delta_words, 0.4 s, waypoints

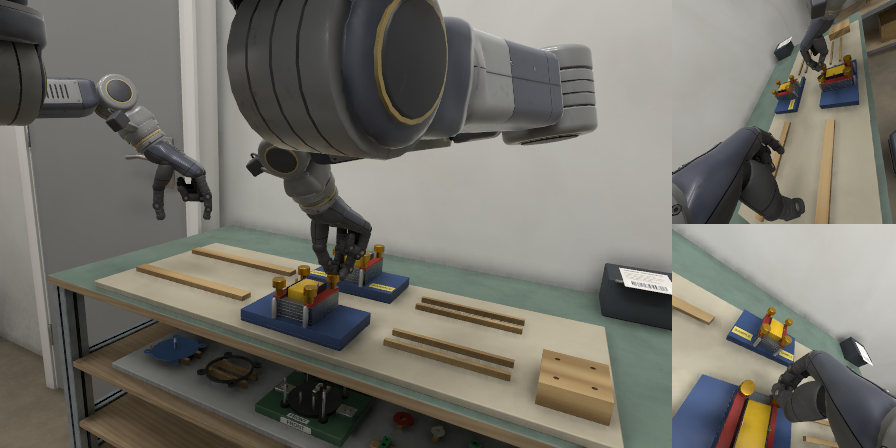R 6 238 670, 1 100 0, 67 0 75, 0, tips 28 51 118, 22 57 125, 6 57 124, -10 43 56, -22 42 51. L -283 185 822, 0 100 -1, -98 0 -21, 46, tips 15 -5 125, 15 -88 126, 7 -43 74, -10 -40 66, -22 -39 60. Base. Camera 329, 1 23 97, 100 -4 0

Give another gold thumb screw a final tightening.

R left 1 near 4 tipaway 0t494499499i499495498m500495497r500498502l501498503 L near 1 tipaway 0 close 1t500500500i500500500m500500499r500500499l500500500 B500500500
